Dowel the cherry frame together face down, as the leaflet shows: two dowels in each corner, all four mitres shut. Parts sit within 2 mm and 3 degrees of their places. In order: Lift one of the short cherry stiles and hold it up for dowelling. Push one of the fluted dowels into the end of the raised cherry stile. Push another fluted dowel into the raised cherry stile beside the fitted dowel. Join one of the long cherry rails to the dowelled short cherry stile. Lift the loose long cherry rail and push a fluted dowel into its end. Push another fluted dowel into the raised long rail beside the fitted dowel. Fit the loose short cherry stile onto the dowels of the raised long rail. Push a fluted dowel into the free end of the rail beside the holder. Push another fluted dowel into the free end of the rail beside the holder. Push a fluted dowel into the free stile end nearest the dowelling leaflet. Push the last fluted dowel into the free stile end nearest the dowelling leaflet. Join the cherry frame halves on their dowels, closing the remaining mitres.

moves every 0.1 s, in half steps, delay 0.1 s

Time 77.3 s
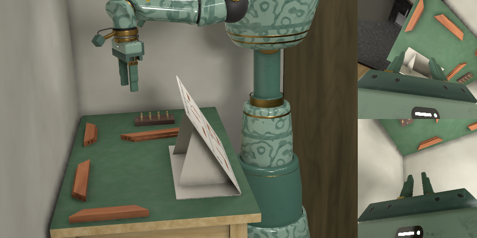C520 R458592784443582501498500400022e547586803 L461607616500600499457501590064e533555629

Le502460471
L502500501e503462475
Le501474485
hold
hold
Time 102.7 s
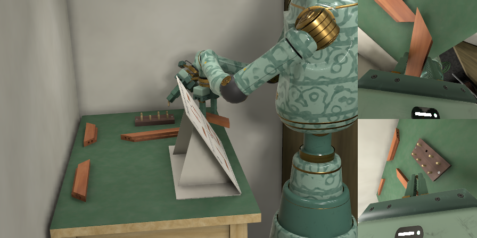C520 R483669784429567479537560571007e590652808 L520678747500600500573500569044e538629677

R554492475453504491500
R546496477459502491500
R550502476456502488500
R562508471449502482500e553506502
R571510469444502478500e558506499 L502500499
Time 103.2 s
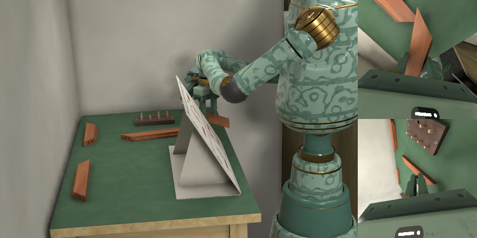C520 R497668777434559454545581538007e603655809 L519678747500600500573500569044e538629677

R571512469444502478500
R556512476455500482500
R536508483470498488500 L500498500
R517504490485498494500
R507502498495500496500
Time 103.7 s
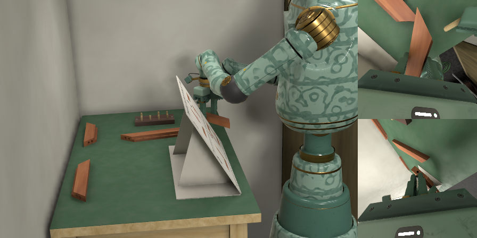C520 R512670770442545432559580502007e616656809 L520678747500600500573500569044e538629677

hold
hold
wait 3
R498500499
hold
hold
